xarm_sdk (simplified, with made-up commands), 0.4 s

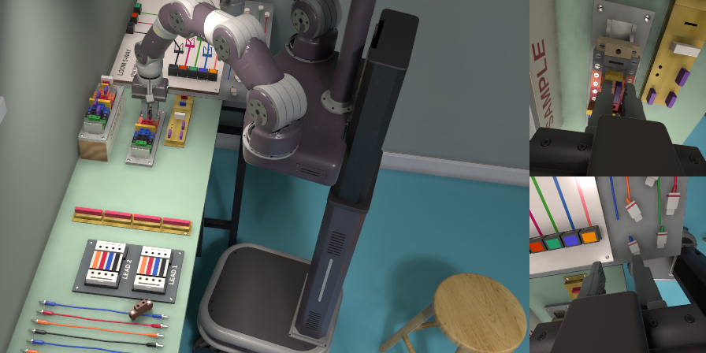R 329 -351 122, 0 0 -100, -98 -22 0, 37. L 464 -63 70, 0 0 -100, -98 -21 0, 15. Base. Camera -127 1296 1378, 12 -69 -72, -95 -28 11
right.set_servo_cartesian([328.8, -351.2, 121.9, -179.7, 0.2, -77.3])
right.set_gripper_position(336)
left.set_servo_cartesian([464.0, -63.1, 69.8, -179.9, -0.1, -77.9])
left.set_gripper_position(140)
base.move(0.0, 0.0, 0.0)

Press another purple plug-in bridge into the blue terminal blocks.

right.set_servo_cartesian([329.0, -350.9, 121.6, -179.7, 0.2, -77.3])
left.set_servo_cartesian([451.7, -60.1, 91.6, -180.0, -0.1, -77.8])
base.move(-0.1, 0.0, 0.0)
